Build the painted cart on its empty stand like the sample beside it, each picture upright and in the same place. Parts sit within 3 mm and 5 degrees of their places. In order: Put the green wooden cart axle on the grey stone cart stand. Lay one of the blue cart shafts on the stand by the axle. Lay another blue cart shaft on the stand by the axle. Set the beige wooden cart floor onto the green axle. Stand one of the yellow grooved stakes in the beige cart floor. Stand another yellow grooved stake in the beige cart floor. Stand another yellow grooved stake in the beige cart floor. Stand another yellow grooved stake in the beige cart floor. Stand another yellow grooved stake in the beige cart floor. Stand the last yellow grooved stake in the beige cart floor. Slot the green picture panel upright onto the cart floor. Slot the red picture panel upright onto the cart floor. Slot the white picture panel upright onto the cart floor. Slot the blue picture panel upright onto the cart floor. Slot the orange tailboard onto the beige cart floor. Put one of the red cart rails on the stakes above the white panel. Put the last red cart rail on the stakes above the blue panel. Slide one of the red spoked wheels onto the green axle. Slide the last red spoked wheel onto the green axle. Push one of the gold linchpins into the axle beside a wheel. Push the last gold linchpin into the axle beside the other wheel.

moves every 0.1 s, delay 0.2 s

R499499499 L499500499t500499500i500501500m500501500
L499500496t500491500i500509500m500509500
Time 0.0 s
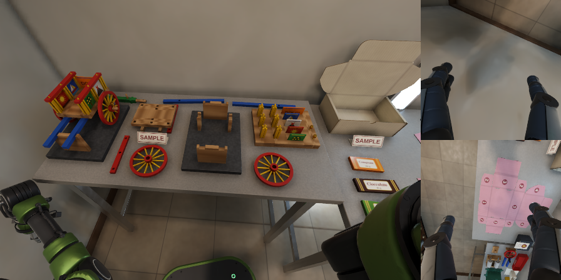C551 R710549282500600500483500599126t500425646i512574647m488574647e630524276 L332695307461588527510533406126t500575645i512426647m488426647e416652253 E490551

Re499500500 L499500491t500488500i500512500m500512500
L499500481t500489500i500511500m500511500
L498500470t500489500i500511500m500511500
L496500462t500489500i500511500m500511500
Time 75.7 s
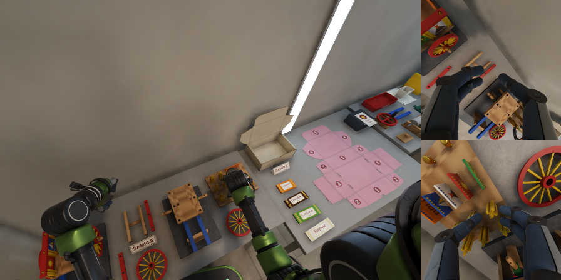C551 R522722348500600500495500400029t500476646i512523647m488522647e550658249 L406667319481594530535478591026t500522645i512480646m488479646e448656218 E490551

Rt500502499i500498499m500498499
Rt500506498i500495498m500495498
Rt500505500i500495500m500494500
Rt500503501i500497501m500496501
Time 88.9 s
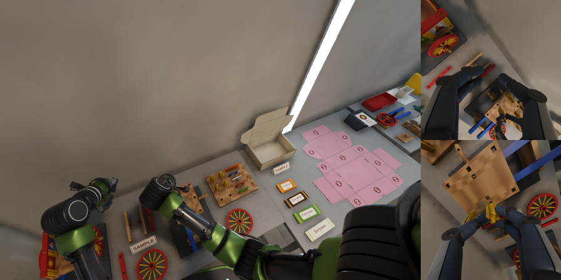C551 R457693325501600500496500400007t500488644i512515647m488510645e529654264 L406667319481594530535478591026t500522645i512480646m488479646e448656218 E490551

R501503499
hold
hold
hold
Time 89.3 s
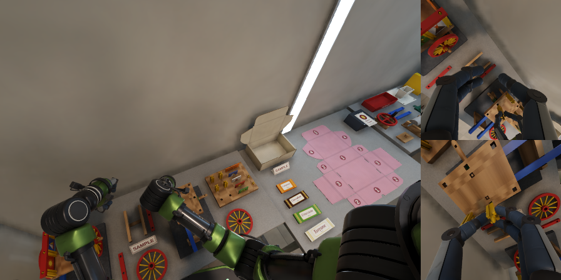C551 R457695325500600500496500400007t500488644i512515647m488510645e529655263 L406667319481594530535478591026t500522645i512480646m488479646e448656218 E490551

hold
hold
R502499500
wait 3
R501500499498499500500
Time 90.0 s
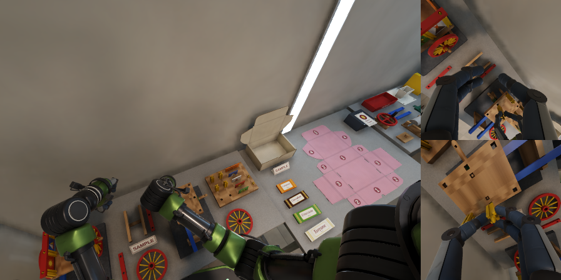C551 R457695326500600500496500400007t500488644i512515647m488510645e529655263 L406667319481594530535478591026t500522645i512480646m488479646e448656218 E490551

R500501500496499499500
R500503501495498498500
R500505502495498498500
R500507501496498499500
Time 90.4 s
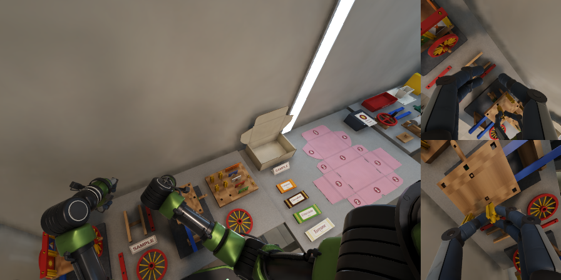C551 R457696326501600497497497400007t500488644i512515647m488510645e528654265 L406667319481594530535478591026t500522645i512480646m488479646e448656218 E490551

R500507500
R501508499
R501508499
R501507499t500506499i500489496
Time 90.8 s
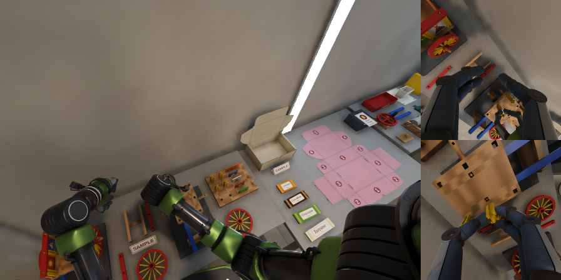C551 R457698326502600493499493400007t500488644i512515647m488510645e527654266 L406667319481594530535478591026t500522645i512480646m488479646e448656218 E490551

R501505499
R501503499
hold
hold
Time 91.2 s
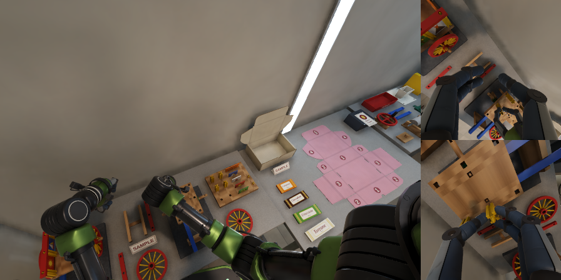C551 R457700326502600493499493400007t500488645i512515647m488510645e527654265 L406667319481594530535478591026t500522645i512480646m488479646e448656218 E490551

Rt500503499i500494498m500499500
Rt500500499i500499500m500500501
Rt500498500i500502500m500502500
Rt500497500i500503500m500503500
Rt500496500i500504500m500505500
Rt500493500i500505500m500507501
